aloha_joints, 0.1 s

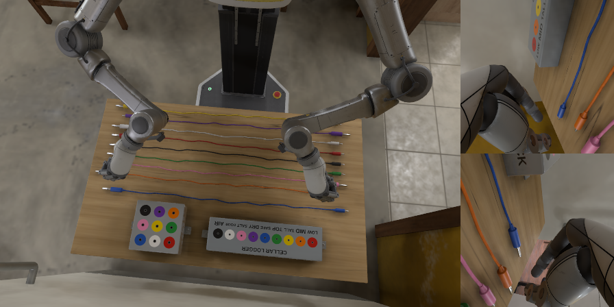R joints 27 48 -58 103 -9 -92 43, 598 -399 61, 0 -76 -65, 100 1 -1, 2, tips 16 37 132, 17 64 133, 7 47 79, -11 43 70. L joints 39 44 -73 106 -1 -103 53, 601 314 77, 0 75 -66, -100 0 0, 9, tips 16 -32 134, 17 -68 135, 7 -47 80, -11 -43 71. Torso joints 832. Base. Camera 829 27 1045, -31 -4 -95, -10 99 -1
[0.687, 0.771, -1.266, 1.847, -0.020, -1.800, 0.925, 0.09, 0.016, -0.032, 0.134, 0.017, -0.068, 0.135, 0.007, -0.047, 0.080, -0.011, -0.043, 0.071, 0.467, 0.839, -1.018, 1.805, -0.154, -1.601, 0.755, 0.02, 0.016, 0.037, 0.132, 0.017, 0.064, 0.133, 0.007, 0.047, 0.079, -0.011, 0.043, 0.070, 0.832, 0.000, 0.000, 0.000]

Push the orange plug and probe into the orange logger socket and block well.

[0.670, 0.747, -1.283, 1.790, -0.047, -1.762, 0.943, 0.11, 0.015, -0.030, 0.135, 0.017, -0.070, 0.136, 0.007, -0.047, 0.081, -0.011, -0.043, 0.071, 0.463, 0.832, -1.022, 1.790, -0.162, -1.589, 0.761, 0.13, 0.015, 0.029, 0.134, 0.017, 0.072, 0.135, 0.007, 0.047, 0.080, -0.011, 0.043, 0.071, 0.832, 0.000, 0.000, 0.000]
